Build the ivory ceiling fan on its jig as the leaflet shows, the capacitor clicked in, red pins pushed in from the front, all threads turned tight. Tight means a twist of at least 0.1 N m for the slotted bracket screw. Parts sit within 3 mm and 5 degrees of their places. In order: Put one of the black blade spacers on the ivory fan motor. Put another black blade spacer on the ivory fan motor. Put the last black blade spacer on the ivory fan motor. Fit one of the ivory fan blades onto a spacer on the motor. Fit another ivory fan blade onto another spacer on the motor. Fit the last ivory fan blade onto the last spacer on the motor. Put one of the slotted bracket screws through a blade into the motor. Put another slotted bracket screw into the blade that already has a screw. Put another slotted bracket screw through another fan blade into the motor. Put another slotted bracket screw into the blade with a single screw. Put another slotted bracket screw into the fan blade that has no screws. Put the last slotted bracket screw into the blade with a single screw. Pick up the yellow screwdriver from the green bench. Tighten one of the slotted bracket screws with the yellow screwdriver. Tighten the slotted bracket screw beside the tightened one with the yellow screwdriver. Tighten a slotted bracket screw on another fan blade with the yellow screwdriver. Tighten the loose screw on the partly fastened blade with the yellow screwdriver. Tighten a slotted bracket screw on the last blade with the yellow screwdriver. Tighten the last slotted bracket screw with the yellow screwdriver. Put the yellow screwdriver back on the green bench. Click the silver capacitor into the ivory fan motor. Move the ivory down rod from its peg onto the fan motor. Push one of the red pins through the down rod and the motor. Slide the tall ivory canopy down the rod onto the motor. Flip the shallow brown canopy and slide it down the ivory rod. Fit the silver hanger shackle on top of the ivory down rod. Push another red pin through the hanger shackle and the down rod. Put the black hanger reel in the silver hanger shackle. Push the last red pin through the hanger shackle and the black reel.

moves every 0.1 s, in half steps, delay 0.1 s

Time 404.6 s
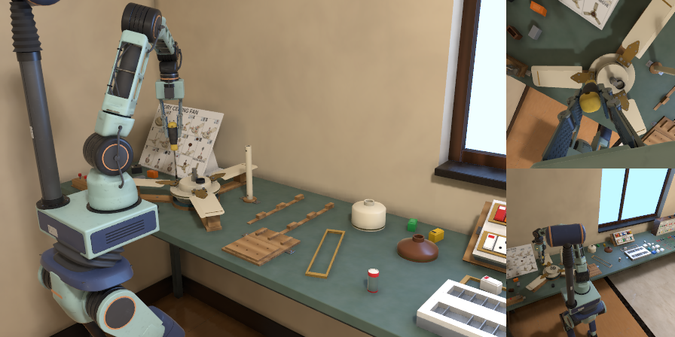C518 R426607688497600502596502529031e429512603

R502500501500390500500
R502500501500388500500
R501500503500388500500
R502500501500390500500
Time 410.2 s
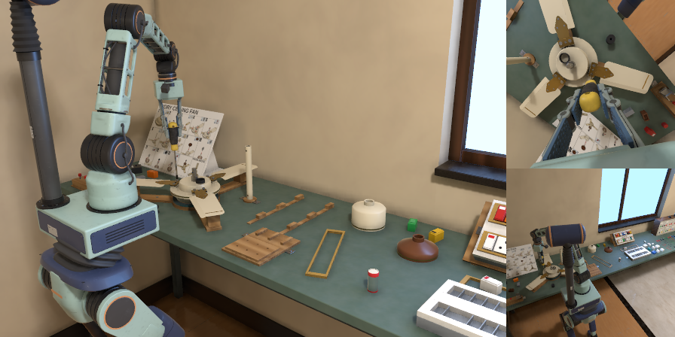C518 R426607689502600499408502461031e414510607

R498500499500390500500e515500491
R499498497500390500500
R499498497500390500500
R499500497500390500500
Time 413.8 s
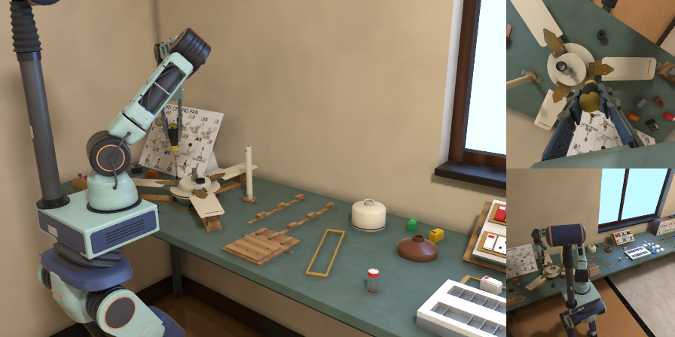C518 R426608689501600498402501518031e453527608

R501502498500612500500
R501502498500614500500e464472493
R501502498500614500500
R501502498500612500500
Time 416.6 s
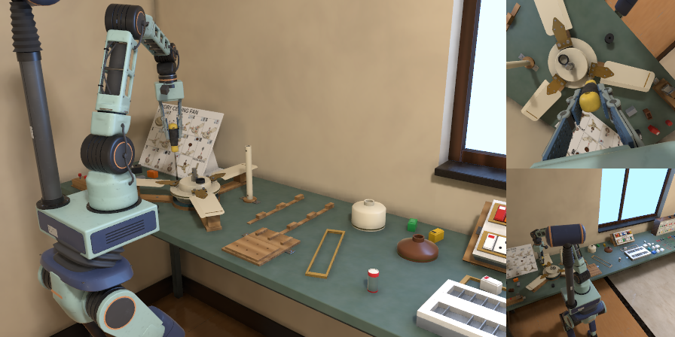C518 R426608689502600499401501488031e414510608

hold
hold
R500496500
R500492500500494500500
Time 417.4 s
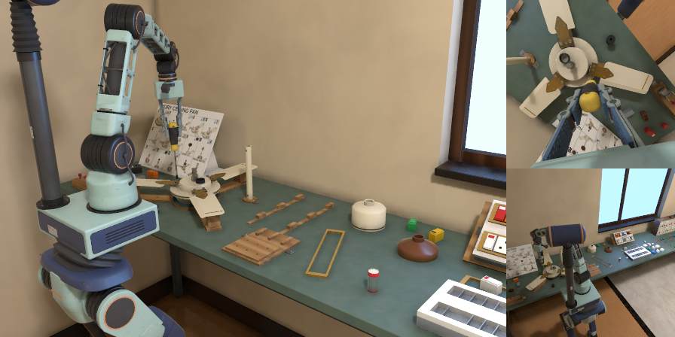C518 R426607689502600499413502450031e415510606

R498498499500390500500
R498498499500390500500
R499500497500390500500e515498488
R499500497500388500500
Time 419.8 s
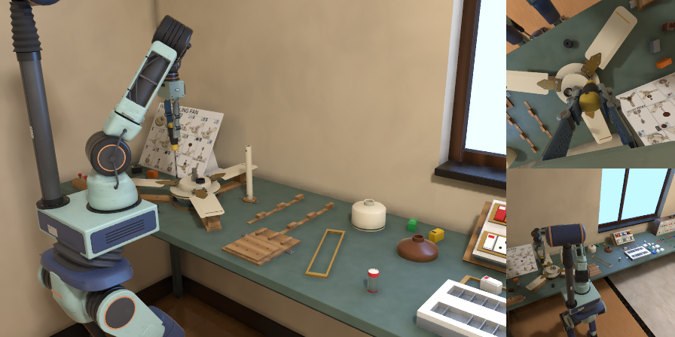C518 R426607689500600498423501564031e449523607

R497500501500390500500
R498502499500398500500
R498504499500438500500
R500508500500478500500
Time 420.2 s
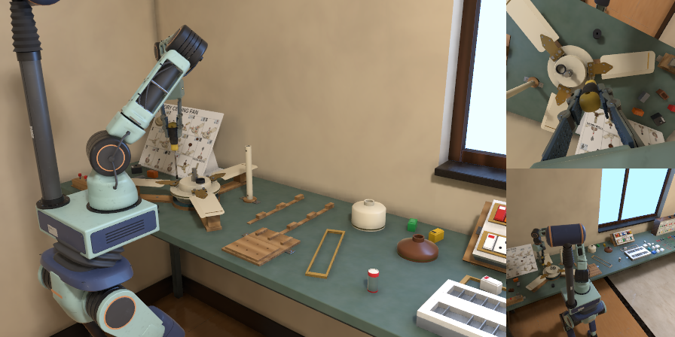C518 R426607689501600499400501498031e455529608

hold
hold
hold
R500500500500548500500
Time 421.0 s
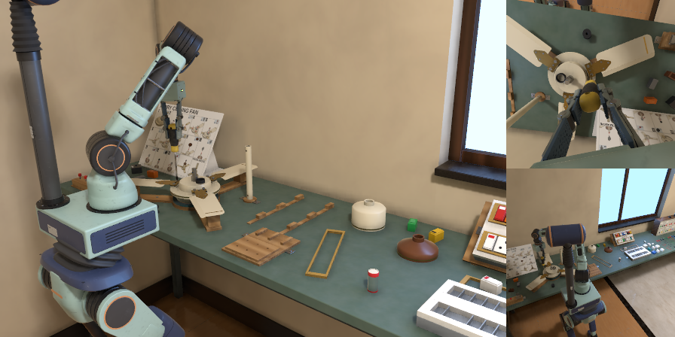C518 R426608689500600498414501552031e449523606

R501502498500610500500
R501502498500610500500
R501502498500610500500
R498502499500610500500
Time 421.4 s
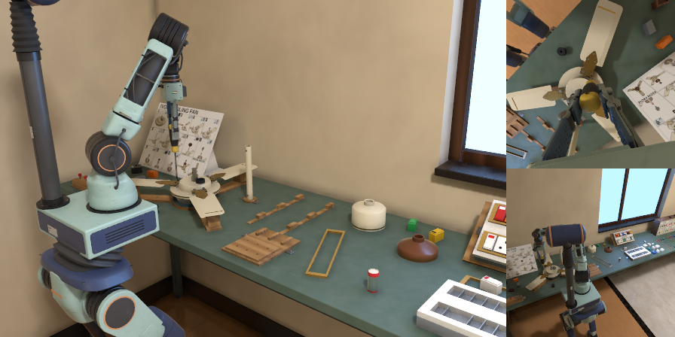C518 R427608688497600499482501598031e440517604

R498502499500612500500
R498502499500610500500e467484495
R498502499500612500500
R498502499500612500500
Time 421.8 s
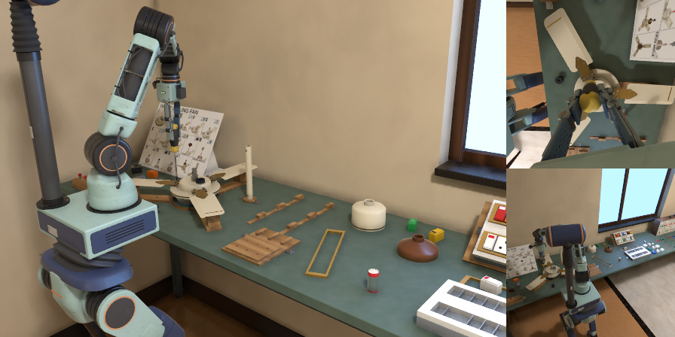C518 R426608688497600501561501579031e432513603

R498502499500612500500
R498502499500610500500
R497502501500612500500
R497502501500610500500
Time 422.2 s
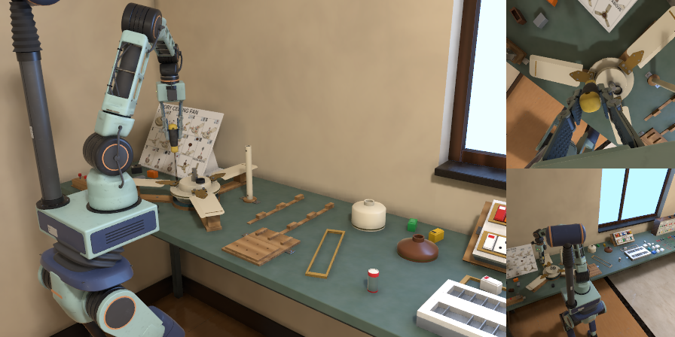C518 R426608688498600503600502506031e424510602

R497500501500610500500
R499502502500610500500
R499502502500610500500
R499500502500610500500
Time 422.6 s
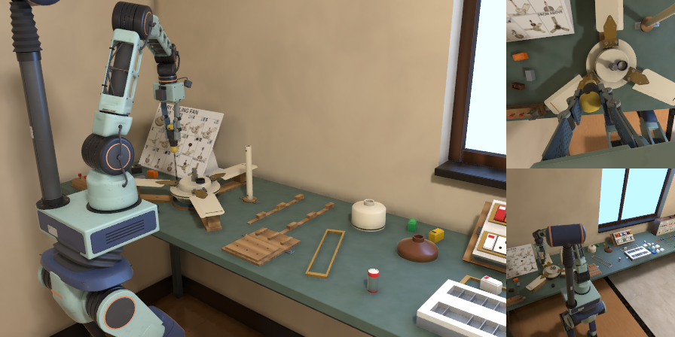C518 R425608688500600504571502430031e419509603

R501500503500612500500
R501500503500610500500
R501500503500612500500e497502508
R501502503500612500500
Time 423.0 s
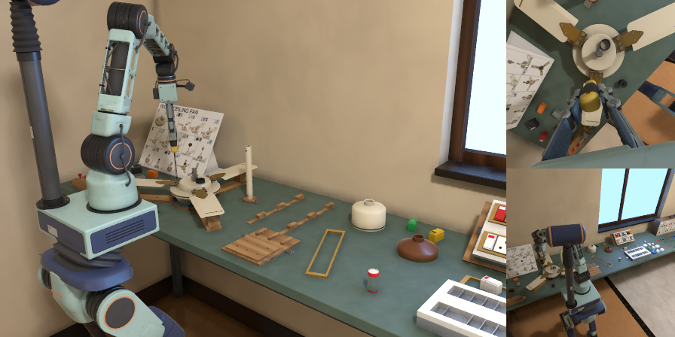C518 R425608689502600502505502400031e417509604

R502502501500610500500
R502502501500610500500
R502502501500612500500
R502500501500612500500
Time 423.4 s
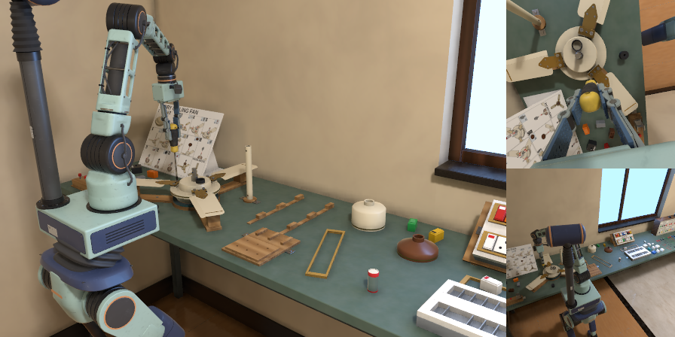C518 R426609689502600500422502438031e415510607

R502500501500602500500
R502500501500564500500
R500500500500522500500
hold
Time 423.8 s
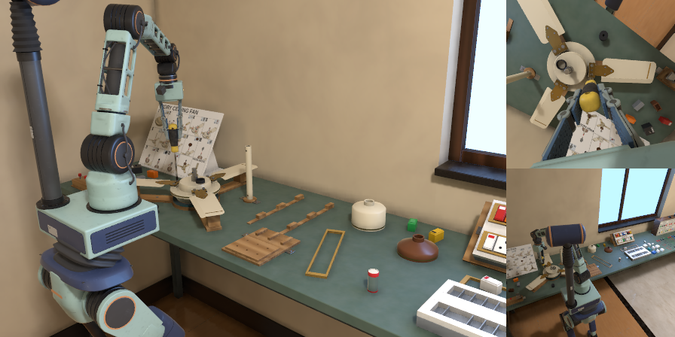C518 R426609689501600499400501492031e414510608

hold
R500496500
R499492502500492500500
R499492502500454500500
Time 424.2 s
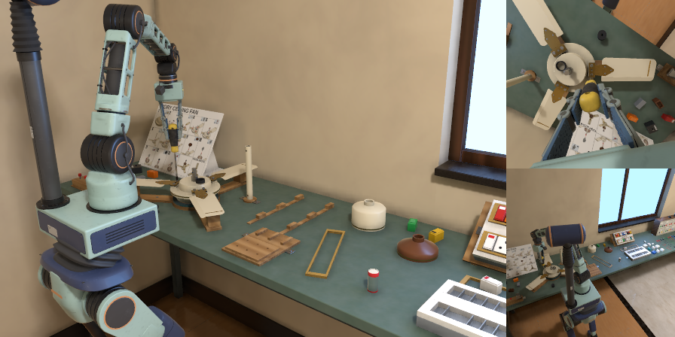C518 R426608689501600499400501493031e413510607

R498496499500412500500
R499500497500394500500
R498500499500390500500
R498498499500388500500
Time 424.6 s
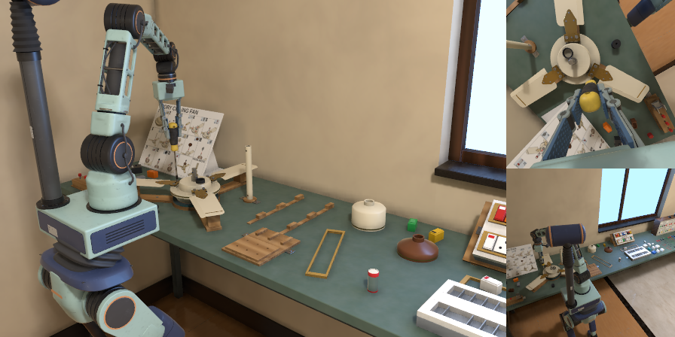C518 R425607689502600500425502434031e415509606

R499498497500390500500
R499500497500390500500e515498488
R499500497500388500500
R499500497500390500500
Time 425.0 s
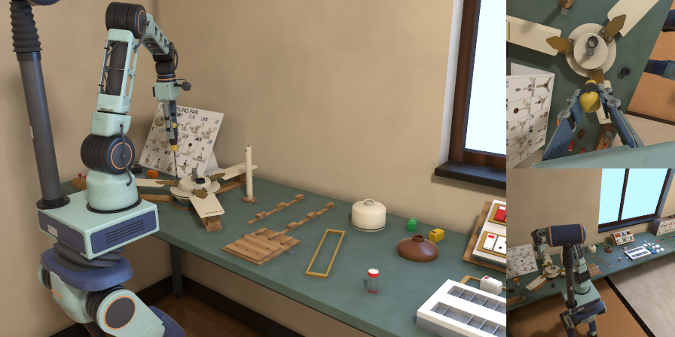C518 R425607689502600502500502400031e417509604

R499500497500390500500
R501500498500390500500
R503500499500388500500
R503500499500388500500e525506498
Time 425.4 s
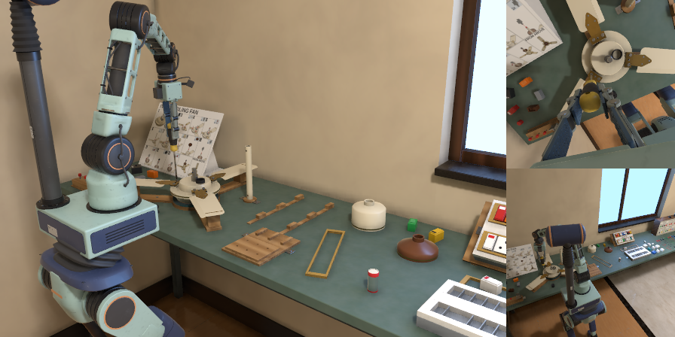C518 R425607688500600504575503433031e420509602

R501500498500390500500
R504500498500390500500
R503498499500388500500
R502500501498390499500
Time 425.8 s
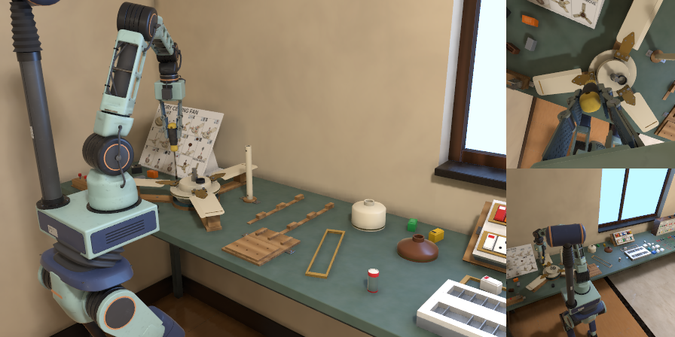C518 R426607688497600503599502511031e426511602

R502500501500390500500
R502500501500388500500e538514503
R502498501500388500500
R502500504500390500500
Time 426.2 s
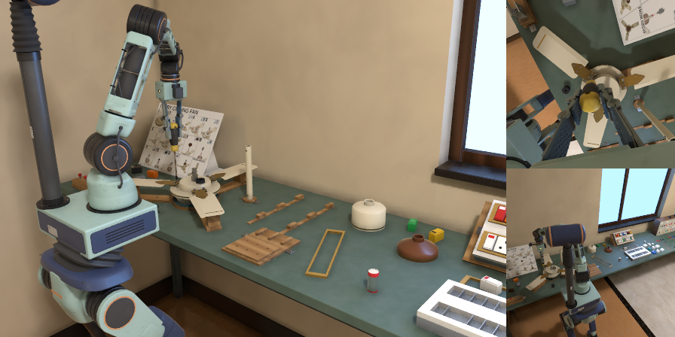C518 R426607688497600501566502575031e431513603

R501500503500390500500
R499500502500390500500
R499500502500388500500e542524506
R499500502500388500500
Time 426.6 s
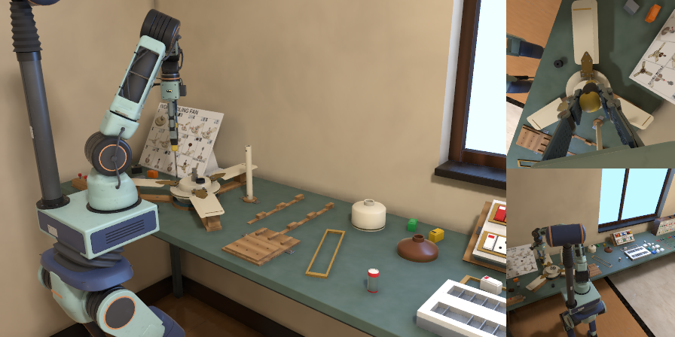C518 R426607689498600498488502599031e439517605

R499500502500390500500
R498500503502392501500
R499500502500390500500
R498500499500388500500e542532508
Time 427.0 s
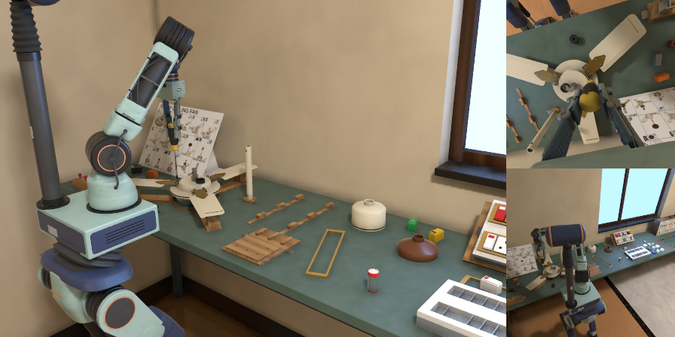C518 R426607689500600498418501557031e448523607

R497500501500398500500
R498504499500438500500
R498508499500478500500
R500506500
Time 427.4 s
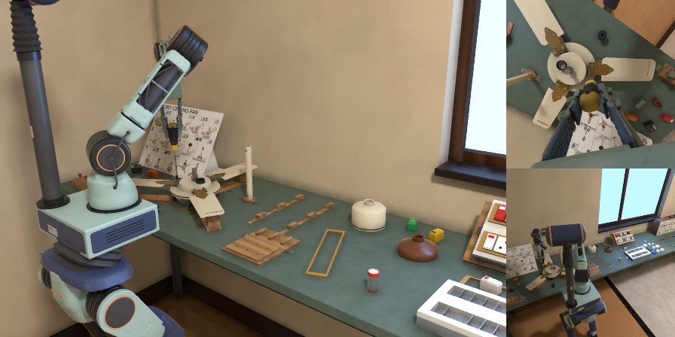C518 R426608689502600498401501490031e455528608

hold
hold
R500500500500542500500
R500502500500582500500
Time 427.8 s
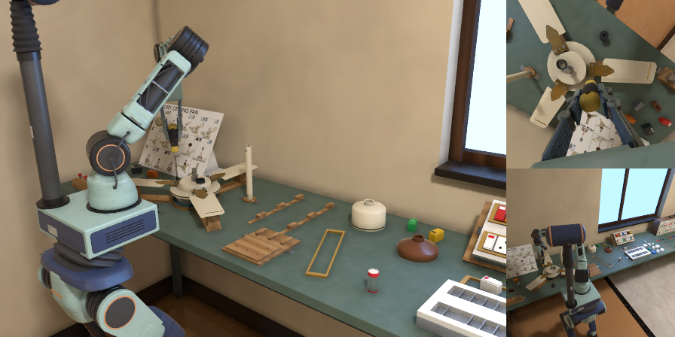C518 R426609689502600498400501493031e454527608

R502502501500598500500
R501502498500598500500
R501502498500596500500e471478493
R501502498500596500500
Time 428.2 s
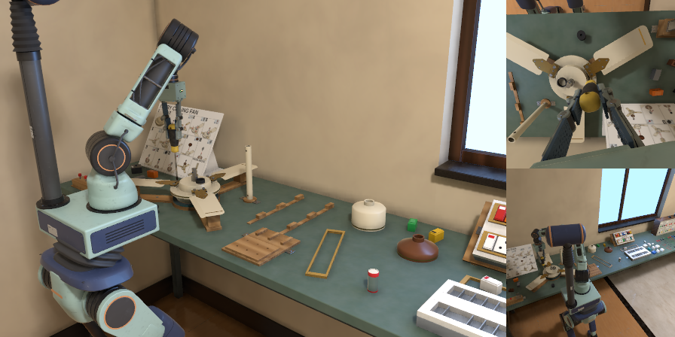C518 R426609689500600498421501562031e447522606

R501502498500598500500
R501500498500596500500
R501500498500598500500
R500500500500594500500
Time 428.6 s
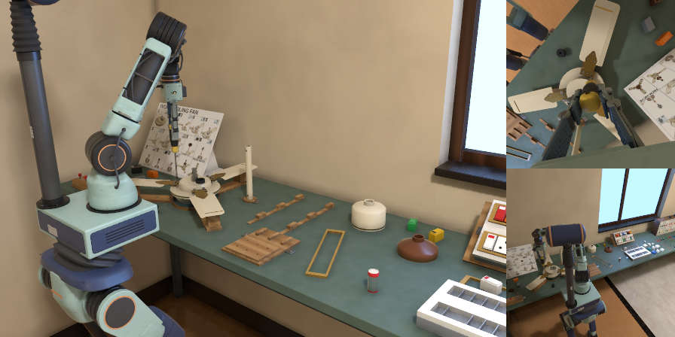C518 R427609688497600499483501599031e439517605

R498500499500582500500
R498500499500566500500
R500500500500558500500
R500500500500558500500
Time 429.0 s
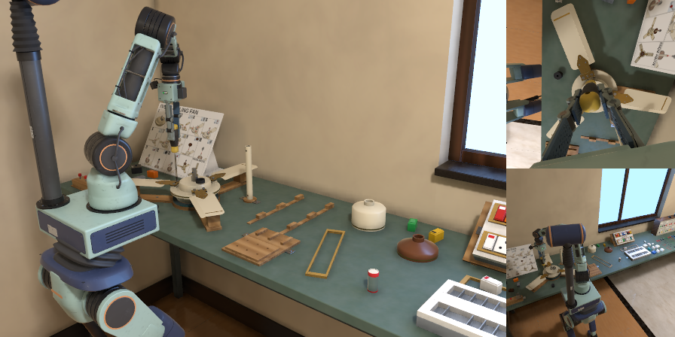C518 R427609688497600500541501591031e433514604

R498500499500560500500
R500500500500492500500
hold
hold
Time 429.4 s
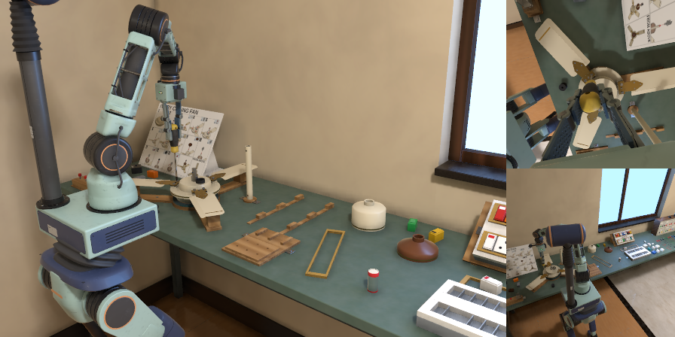C518 R426609688497600500553501585031e432513604

hold
hold
R500500500500520500500
R500500500500536500500
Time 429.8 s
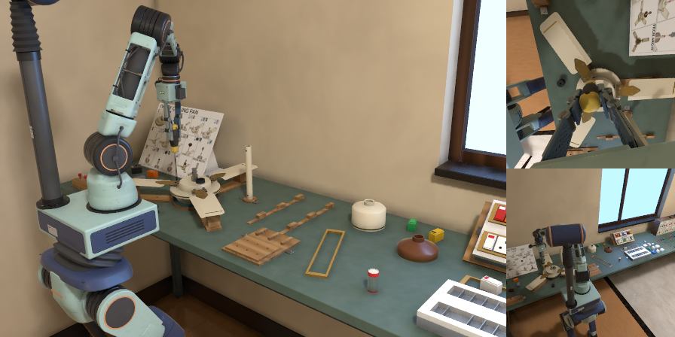C518 R426609688496600500554502584031e432513604

hold
R500498500501500498500
R500492500500494500500
R500484500500492500500
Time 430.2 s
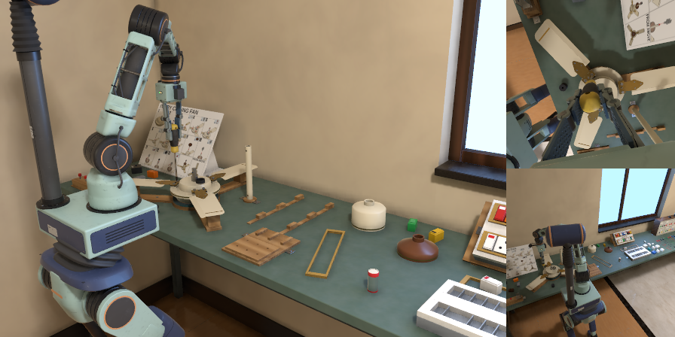C518 R426608688497600501563501577031e431513603

R506472502500470500500
R514466504500446500500
R524476511500434500500
R535492513500430500500
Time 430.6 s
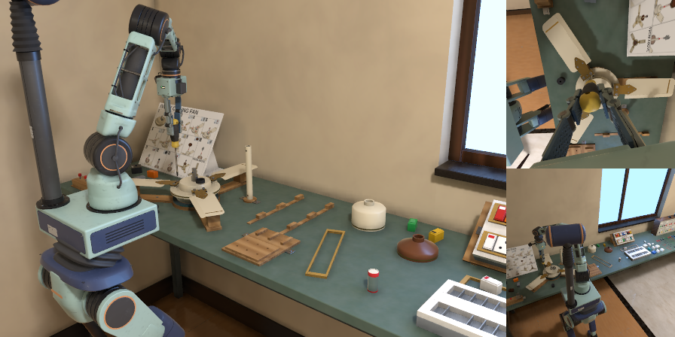C518 R428602689497600500539501592031e433514603

R542500516500430500500e548528514
R548500517500432500500
R553500518500432500500
R552500519501432498500
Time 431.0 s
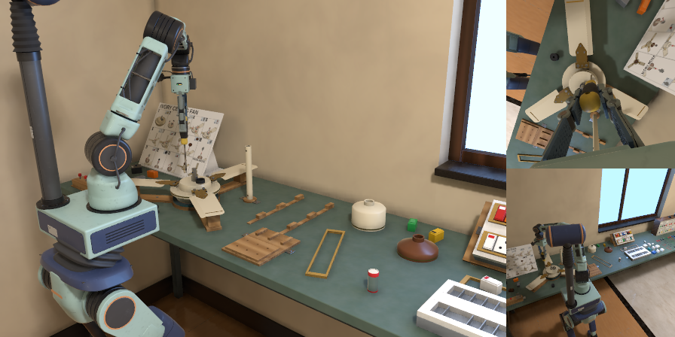C518 R437602692497600498494501600031e441518606

R552500519501432498500
R548500517500430500500
R543506514500432500500
R535510513501432498500
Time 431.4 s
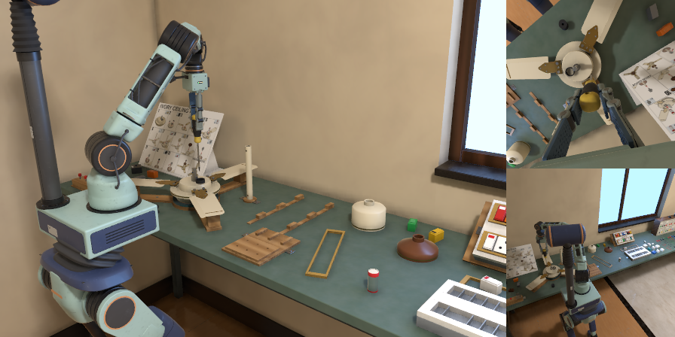C518 R449602696498600497439501579031e452527611

R521516509501432498500
R509522504501436498500
R502520501500460500500
R500514500
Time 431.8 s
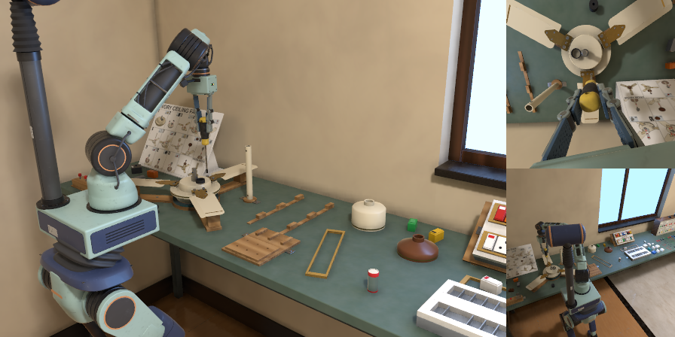C518 R454606698501600498409502542031e456531612

hold
hold
R498498499
R498496499
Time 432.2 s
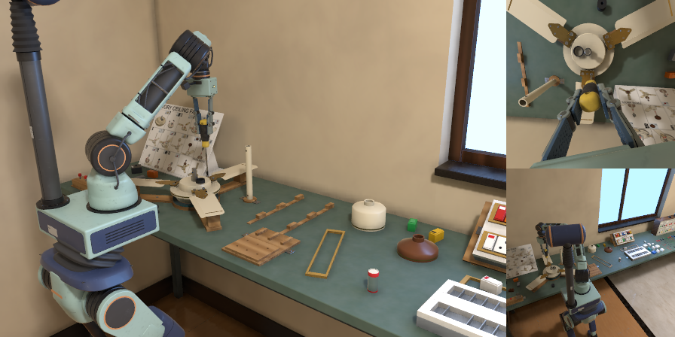C518 R453607698500600498408501540031e456531612

R498498499
R498504499e507504500
R500506500
hold
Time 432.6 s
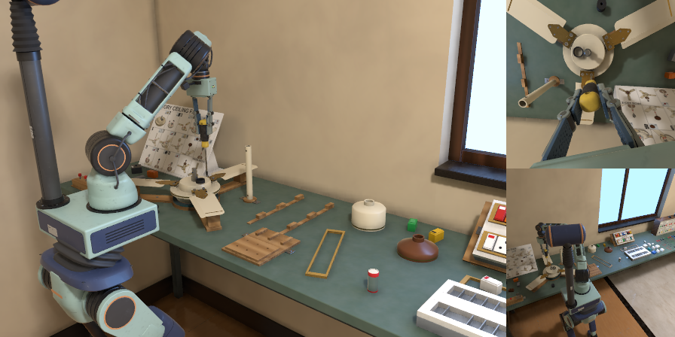C518 R453608698500600498408501540031e457532612

hold
hold
R500500500500548500500
R503500499500596500500
R501500498500612500500
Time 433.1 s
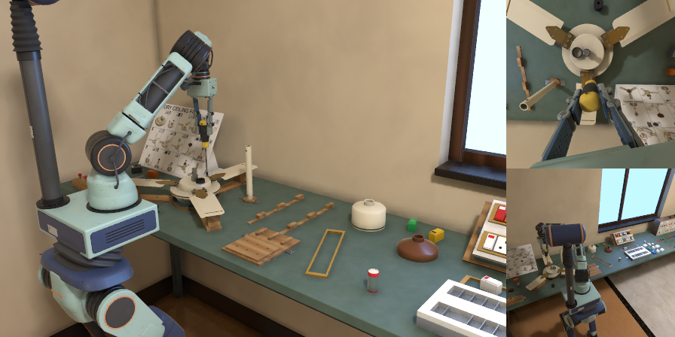C518 R453608698499600498421501562031e454530612

R502500497500614500500
R499500497500614500500
R499500497500612500500e476482496
R498500499500612500500
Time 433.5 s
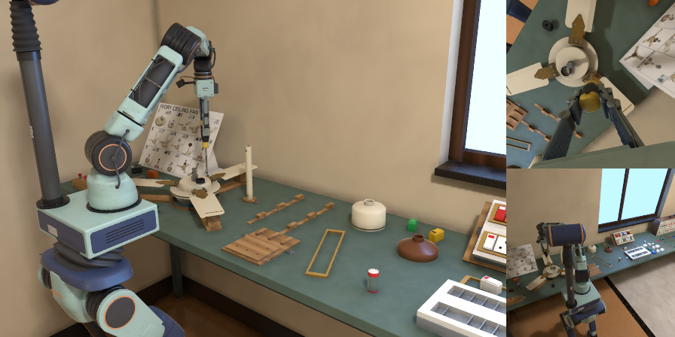C518 R454608697497600499496501600031e448525611

R498500499500612500500
R498500499500614500500
R498500499500614500500
R498500499500616500500
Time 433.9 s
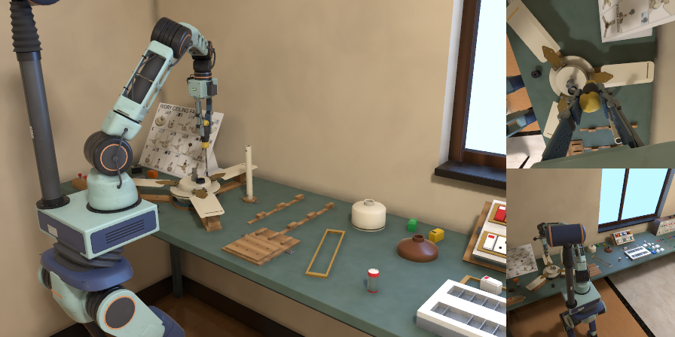C518 R453608697497600501573501568031e441520611

R497500498500614500500
R496500499500614500500
R497500501500614500500e476490501
R499500502500614500500
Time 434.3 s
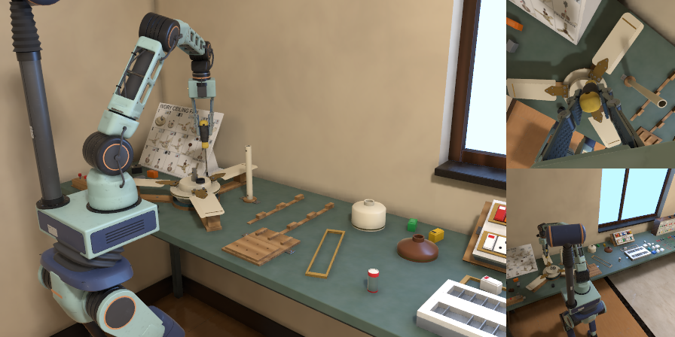C518 R453608697499600503599501488031e434517611

R499500502502614501500
R499500502502614501500
R498500503501612498500
R498500503501614498500
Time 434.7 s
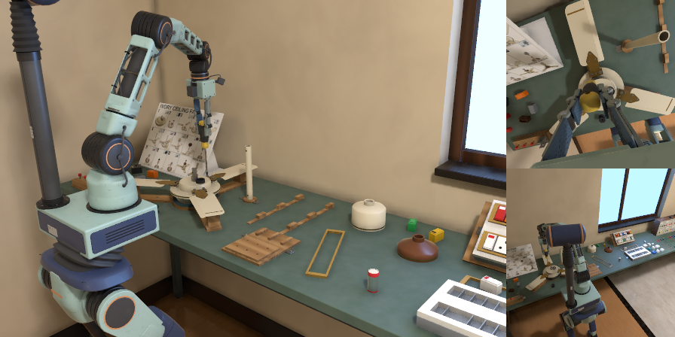C518 R452608697501600503555502417031e429516613

R501500503503614499500
R501500503503614499500
R501500503503614499500
R502500504503614499500e490502512
